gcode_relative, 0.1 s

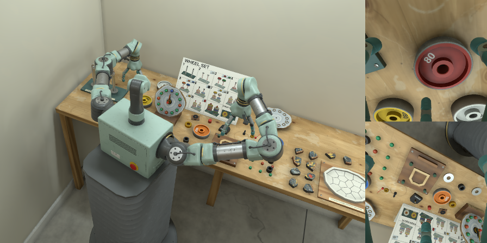R 355 -326 313, 0 0 -100, -17 99 0, 142, tips 0 -82 147, 71 41 147, -71 41 147. L 596 474 52, 0 0 -100, 92 39 0, 128, tips 0 72 147, 62 -36 147, -63 -36 147. Base. Camera -765 -637 1409, 63 33 -70, 55 -83 10

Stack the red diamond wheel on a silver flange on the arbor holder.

T2 G91 G1 X-0.1 Y-0.3 Z-2.7 A0.0 B0.0 C0.0 S127.5
